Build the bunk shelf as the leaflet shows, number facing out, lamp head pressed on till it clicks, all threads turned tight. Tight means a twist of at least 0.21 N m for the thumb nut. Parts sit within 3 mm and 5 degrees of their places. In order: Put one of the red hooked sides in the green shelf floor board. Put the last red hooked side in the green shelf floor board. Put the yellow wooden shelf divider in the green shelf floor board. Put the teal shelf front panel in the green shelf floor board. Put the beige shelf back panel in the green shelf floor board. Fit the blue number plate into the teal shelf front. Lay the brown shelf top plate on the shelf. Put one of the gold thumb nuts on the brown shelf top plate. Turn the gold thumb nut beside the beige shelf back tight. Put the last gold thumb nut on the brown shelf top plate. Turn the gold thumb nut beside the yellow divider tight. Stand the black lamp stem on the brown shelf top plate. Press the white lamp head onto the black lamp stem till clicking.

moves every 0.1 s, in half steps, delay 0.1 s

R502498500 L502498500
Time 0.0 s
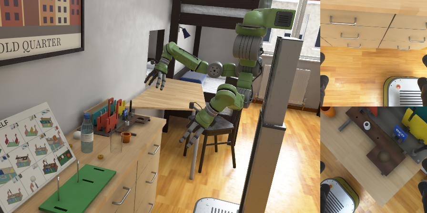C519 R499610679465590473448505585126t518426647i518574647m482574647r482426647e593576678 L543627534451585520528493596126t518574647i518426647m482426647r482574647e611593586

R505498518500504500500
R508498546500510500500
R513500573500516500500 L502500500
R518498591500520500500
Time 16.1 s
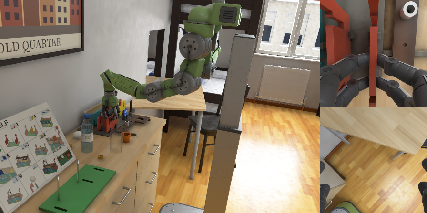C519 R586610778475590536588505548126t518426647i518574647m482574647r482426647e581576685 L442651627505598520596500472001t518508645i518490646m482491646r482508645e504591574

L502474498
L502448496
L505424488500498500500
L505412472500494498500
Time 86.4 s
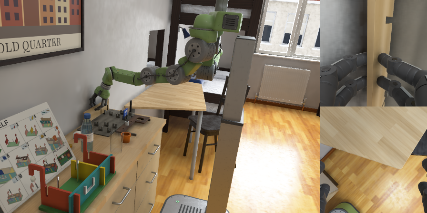C519 R595616802475590536587505548126t518426647i518574647m482574647r482426647e590580708 L411651667462592511589539475008t519512647i518488648m482487647r482512648e496581615

Lt500484491i500525486m500524487r500476487
Lt500470480i500544467m500543469r500458468
Lt500461471i500552451m500551454r500448452
Lt500463472i500551452
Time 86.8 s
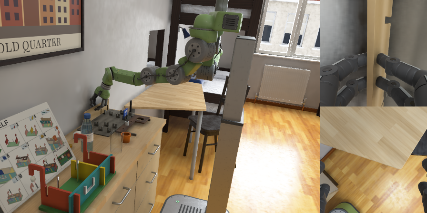C519 R595616802475590536587505548126t518426647i518574647m482574647r482426647e590580708 L411651667463592510589539475002t518509645i518490646m482490646r482510646e496581615

Lr500450454
Lt500464473m500549456
hold
hold
L498472498
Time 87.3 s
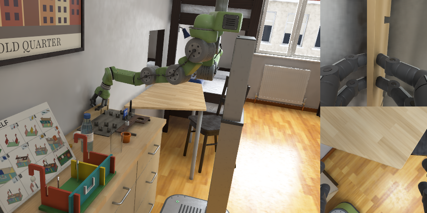C519 R595616802475590536587505548126t518426647i518574647m482574647r482426647e590580708 L411651667463593510589538475002t519509645i518490646m482490645r482509646e496581615

L498452490
L500454460504498508500
L505472424505496512500
Re500498502 L513486398505496514500i500549455m500547459e555566430
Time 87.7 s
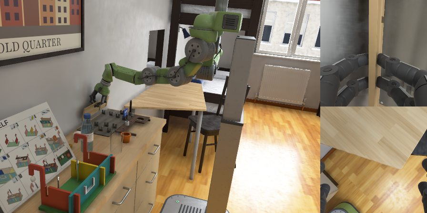C519 R595617803475590536587505548126t518426647i518574647m482574647r482426647e590580708 L411644661460591511588541476001t519509645i518491645m482491644r482509646e501585609

L511484392503496514500e553558432
L509486392503496514500e551546438
L509488396503494514500e549538442
L509490396501494512500e551534446
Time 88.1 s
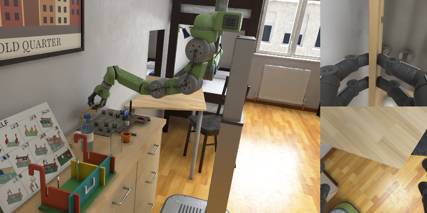C519 R595616802475590536587505548126t518426647i518574647m482574647r482426647e590579708 L413641639451586513584551480001t519509645i518491645m482491644r482509646e513596595

L508488404501496512500
L507490424502496510500
L506494446502498506500
L503496470
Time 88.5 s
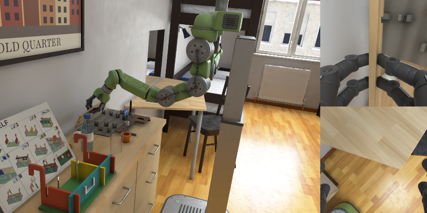C519 R595616802475590536587505548126t518426647i518574647m482574647r482426647e590579708 L414639622444582512580557483001t519509645i518491645m482491644r482509646e521601587

L500498490500498502500
hold
hold
hold
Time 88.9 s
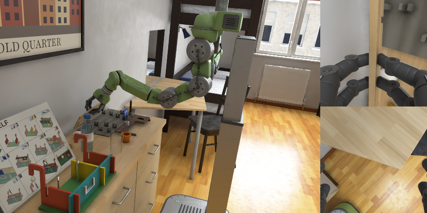C519 R595617802475590536587505548126t518426647i518574647m482574647r482426647e590579708 L414639620443581512580558484001t519509645i518491645m482491644r482509646e521601586

hold
L502498496 B500505500
B500517500
B500532500
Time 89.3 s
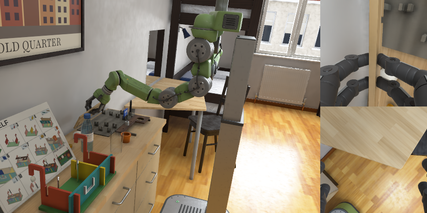C519 R595617802475590536587505548126t518426647i518574647m482574647r482426647e589579705 L414639619443581512580558483001t519509645i518491645m482491644r482509646e521601584

B500545500
B500551500
B500549500
B500538500
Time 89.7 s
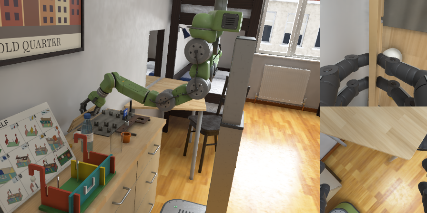C519 R589616782475590537588505548126t518426647i518574647m482574647r482426647e583579686 L408639599443581512580558484001t519509645i518491645m482491644r482509646e515601564

B500521500
hold
hold
hold
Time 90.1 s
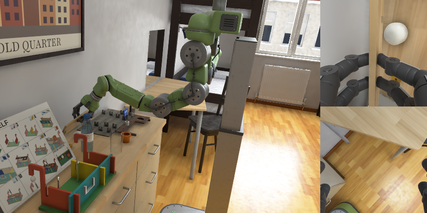C519 R587615773475589537588504548126t518426647i518574647m482574647r482426647e582579681 L406639590443581513580558484001t519509645i518491645m482491644r482509646e514601559

hold
Lm500547460r500450453
hold
hold
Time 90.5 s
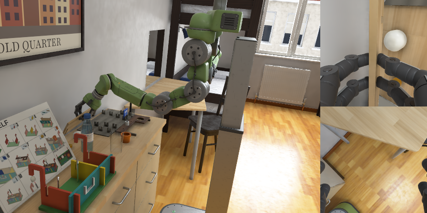C519 R588617777475590536588505548126t518426647i518574647m482574647r482426647e582579681 L407639594443581512580558483001t519509645i518491645m482491645r482509646e514601560

hold
hold
hold
L502472498
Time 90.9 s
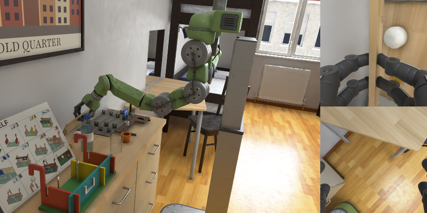C519 R588617776475590536587505548126t518426647i518574647m482574647r482426647e582579681 L406639593443581512580558484001t519509645i518491645m482491645r482509646e514601559

L502444494
L502414492
L504398490
L509388484500500496500
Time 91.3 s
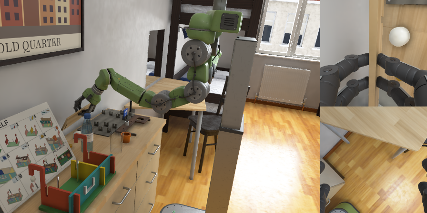C519 R588616775475590536587505548126t518426647i518574647m482574647r482426647e582579681 L407629592443581512580558484001t519509645i518491645m482491645r482509646e513598560

L517392475498500490500
L526402455497502488500
L535418436497502486500
L546444416499502486500
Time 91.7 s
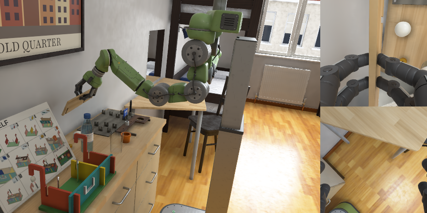C519 R588617776475590536587505548126t518426647i518574647m482574647r482426647e582579681 L410607587447584511582554483001t519509645i518491645m482491645r482509646e509589560

L552468404499502486500
L551486398497502484500
L547494394497502484500e513492469
L541500394497502486500e509498468
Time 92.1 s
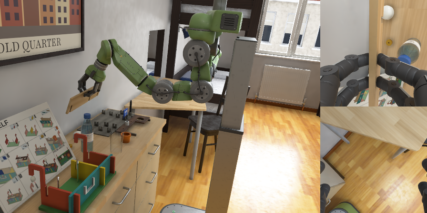C519 R588616775475590536587505548126t518426647i518574647m482574647r482426647e582579681 L420599569456589511587545480001t519509645i518491645m482491645r482509646e512584553

L535504391497500486500e505496468
L531510389497500484500e499494468
L529514387497502484500e493496468
L525516387497502486500
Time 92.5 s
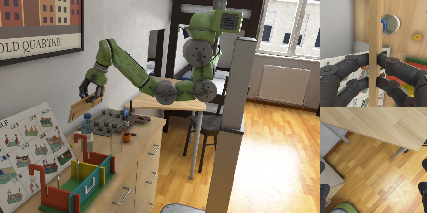C519 R588616776475590536587505548126t518426647i518574647m482574647r482426647e582579681 L428599546465593509591536479001t519509645i518491645m482491645r482509646e514584546

L519516387497502486500
L515520389495502486500
L511522390495500488500
L505526392497500488500
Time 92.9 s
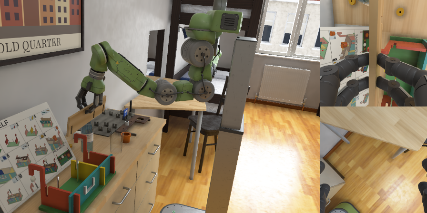C519 R588616775475590536587505548126t518426647i518574647m482574647r482426647e582579681 L433604520476597507594525476001t519509645i518491645m482491645r482509646e510581536

Re500502500 L501530392497502486500e472480457
L497534392495502486500
L491538393495502488500
L486546403494500490500m500547461r500450452
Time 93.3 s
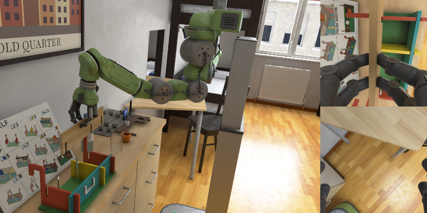C519 R588616775475590536587505548126t518426647i518574647m482574647r482426647e582580681 L433610500486599506595516474001t519509645i518491645m482491645r482509646e505578529

L486550417494500490500
L486550449
L487544479
L494526498498500500500
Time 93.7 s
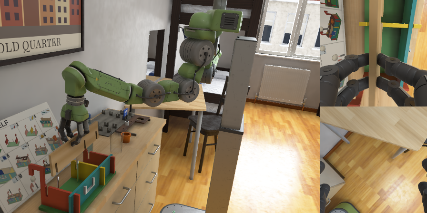C519 R587616775475590536587505548126t518426647i518574647m482574647r482426647e582580681 L429622482493600504596507473001t519509645i518491645m482491645r482509646e496580520

hold
hold
hold
hold
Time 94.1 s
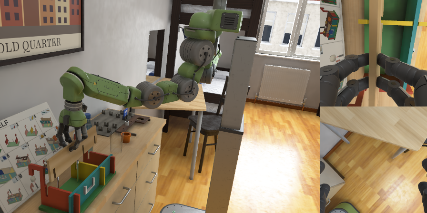C519 R588616775475590536587505548126t518426647i518574647m482574647r482426647e582580681 L429624482493600503596507473001t519509645i518491645m482491645r482509646e496580520

hold
L500500500
hold
hold
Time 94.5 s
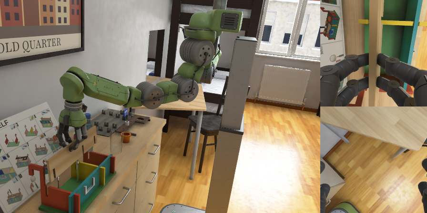C519 R587616775475590536587505548126t518426647i518574647m482574647r482426647e582580681 L429624483493600503596507473001t519509645i518491645m482491645r482509646e496580520

hold
L494502500502500506500
L484508501501502512500
L482516501501502512500
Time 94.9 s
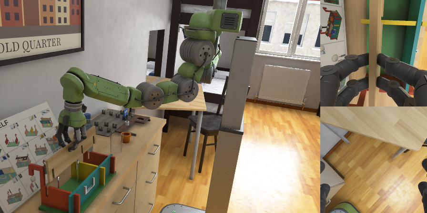C519 R588616775475590536587505548126t518426647i518574647m482574647r482426647e582580681 L427625483489599504596511473001t519509645i518491645m482491645r482509646e497582520

L486522499502500510500
L494530500502500506500
L500536500
L502538500
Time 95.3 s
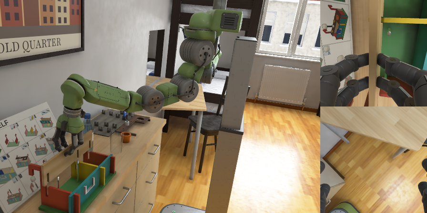C519 R587616775475590536587505548126t518426647i518574647m482574647r482426647e582580681 L424631483485599505595516473001t519509645i518491645m482491645r482509646e497585520

L502536498
L502532500m500547462r500450451
L502528500
L502516500
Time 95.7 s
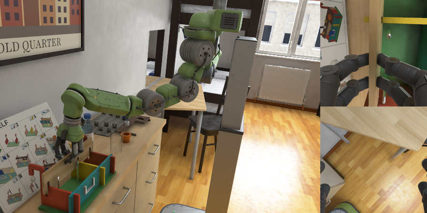C519 R588616775475590536587505548126t518426647i518574647m482574647r482426647e582580681 L424639483485599505595516473001t519509645i518491645m482491645r482509646e498589520

hold
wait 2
L502498500
L502500500
L502506498
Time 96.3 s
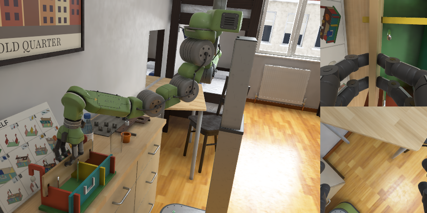C519 R588616775475590536587505548126t518426647i518574647m482574647r482426647e582580681 L424640483485599505595516473001t519509645i518491645m482491645r482509646e498589521

L500508498
L500508498
L502508500
L502510500
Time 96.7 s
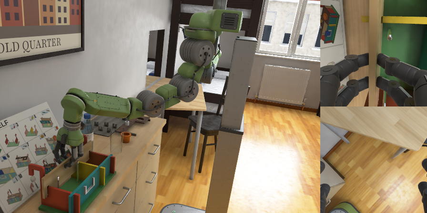C519 R588616775475590536587505548126t518426647i518574647m482574647r482426647e582580681 L424642483485599505595516473001t519509645i518491645m482491645r482509646e498589521

L502510500
L502508500500500502500
L502508500
L502510500
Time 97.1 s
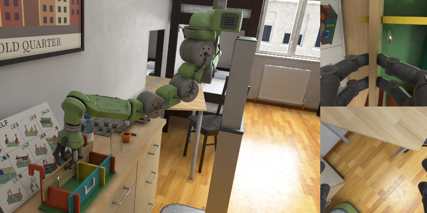C519 R588616775475590536587505548126t518426647i518574647m482574647r482426647e582580681 L424645483484599505595516473001t519509645i518491645m482491645r482509646e499591521

L502510500
L502510500
L502508498
L502508498
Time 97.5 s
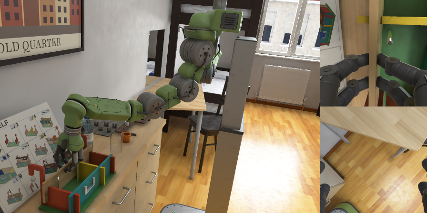C519 R587616775475590536587505548126t518426647i518574647m482574647r482426647e582580681 L424647483484599505595516473001t519509645i518491645m482491645r482509646e499591521

L502508498m500546463r500450450e502508500
L504508500e500508500
L502508500e502506500
L502508500e498502500
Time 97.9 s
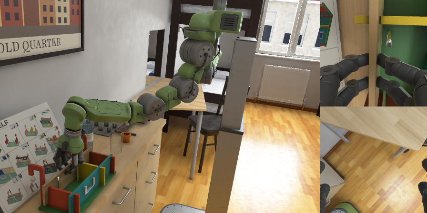C519 R588616775475590536588505548126t518426647i518574647m482574647r482426647e582580681 L424650483484599505595516473001t519509645i518491645m482491645r482509646e499593521

L502510500e500504500
L502510500e500504500
L502510500e500502500
L502508498e500502500
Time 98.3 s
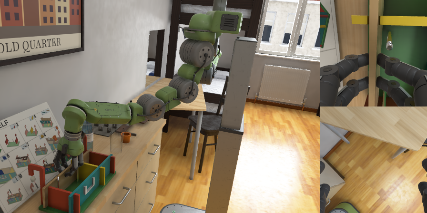C519 R588616775475590536588505548126t518426647i518574647m482574647r482426647e582580681 L424652483484599505595516473001t519509645i518491645m482491645r482509646e499594521

Re500492498 L502506498e498502498
Le500502500
hold
hold
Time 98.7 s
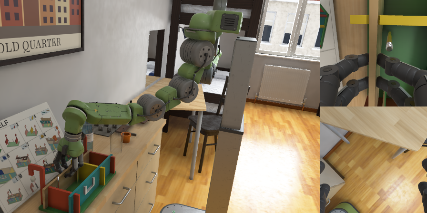C519 R588616775475590536587505548126t518426647i518574647m482574647r482426647e582579681 L424653483484599505595517473001t519509645i518491645m482491645r482509646e499594521

hold
L500500498
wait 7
Lt500473483i500539472m500536478r500459469
Lt500491496i500514494m500512495r500486493
Lt500501500i500500501m500500501r500500501
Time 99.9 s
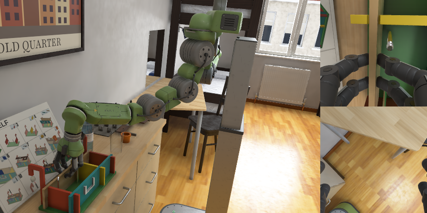C519 R588616775475590536587505548126t518426647i518574647m482574647r482426647e582579681 L424653483484599505595516473004t519511646i518490646m482490645r482511647e499594521

Lt500501500i500499500m500499500r500501500
Lt500501499i500499499m500499499
Lt500501499i500499499m500499499r500501499
Lt500505500i500495500m500496500r500505500
Lt500506501i500493501m500494501r500507500
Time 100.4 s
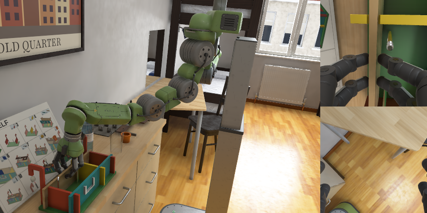C519 R588616775475590536587505548126t518426647i518574647m482574647r482426647e582579681 L424653482484599505595516473008t519513645i518488646m482488645r482513646e499594521

Lt500504501
Li500497500r500502500
L502494500i500499500
L504478500
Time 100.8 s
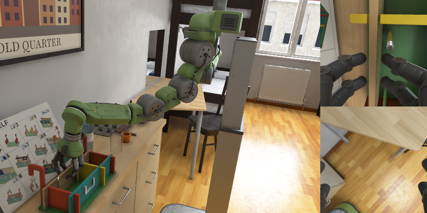C519 R588616775475590536587505548126t518426647i518574647m482574647r482426647e582579681 L424653482484599505595516473019t519517646i518482646m482483646r482518646e499594521

L504462500
L504456498
L502462498
L502478500
